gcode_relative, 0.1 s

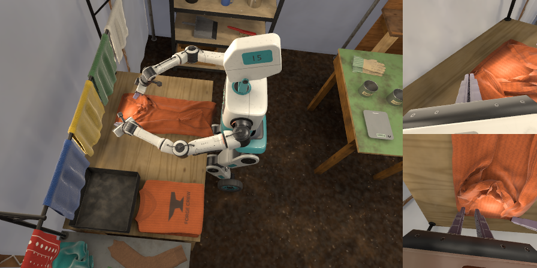R 684 -94 881, 44 -3 -90, 9 100 1, 29. L 771 106 827, 57 -42 -71, -60 -80 0, 3. Base. Camera 264 866 2304, -1 -46 -89, -99 -9 6

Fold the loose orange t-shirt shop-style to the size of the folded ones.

T1 G91 G1 X0.7 Y0.9 Z-1.4 A0.0 B0.0 C-0.8 S29.4
T2 G91 G1 X0.0 Y0.0 Z0.0 A0.0 B0.0 C0.0 S0.0
